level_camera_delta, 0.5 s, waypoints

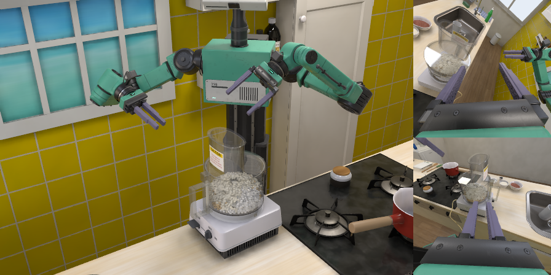R -167 575 1241, 70 43 -58, -66 7 -75, 19. L 84 510 1245, -76 49 -43, -65 -54 53, 80. Camera 897, -1 45 89, 100 3 0

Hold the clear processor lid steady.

R519564446518507511481 L444508472519474476500
